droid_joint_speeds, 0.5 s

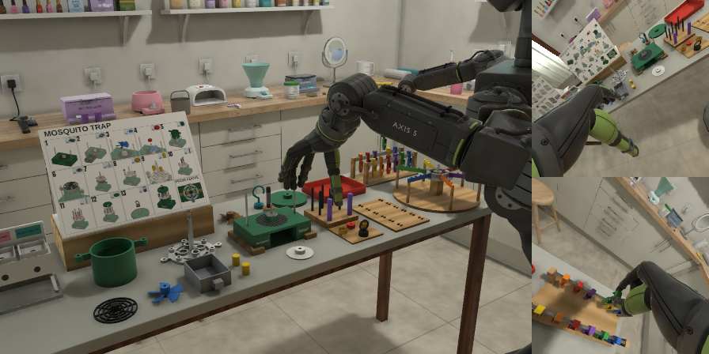R joints 100 63 -122 62 85 -39 32, 575 -575 169, 0 -1 -100, 90 -44 0, 1, tips 15 36 124, 16 59 125, 7 44 64, -10 41 57, -22 41 51. L joints 94 117 -76 122 107 -69 -15, 289 451 311, 0 0 -100, -94 35 0, 96, tips 15 12 123, 21 -106 124, 4 -106 125, -13 -107 122, -28 -104 102. Torso joints 442. Base. Camera -143 1211 646, 55 -76 -33, -81 -58 -2

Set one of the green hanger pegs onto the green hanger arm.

[0.24, 0.37, 0.12, 1.25, -0.99, -1.14, 1.82, 1.00, 0.000, 0.000, 0.000, 0.000, 0.000, 0.000, 0.000, 0.000, 0.000, -0.001, 0.002, -0.001, 0.000, 0.000, 0.000, 0.00, 0.00, 0.00, 0.00, 0.00, 0.00, 0.00, 0.00, 0.000, 0.000, 0.000, 0.000, 0.000, 0.000, 0.000, 0.000, 0.000, 0.000, 0.000, 0.000, 0.000, 0.000, 0.000, -0.001, 0.000, 0.000, 0.000]
